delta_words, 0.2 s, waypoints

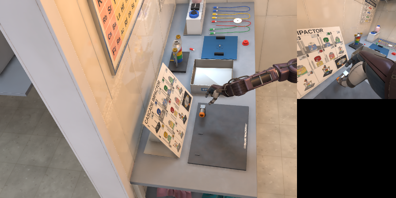R 115 1193 1059, -55 83 -12, -21 0 98, 23, tips 13 15 104, 13 64 105, 6 37 62, -8 34 55, -18 33 50. Base. Camera 2142, -11 73 67, 99 15 0

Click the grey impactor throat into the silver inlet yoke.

R right 25 down 95 away 35 cw 16 tipleft 7 close 1t501499500i500500500m500500500r500500500l501500499 B500501500
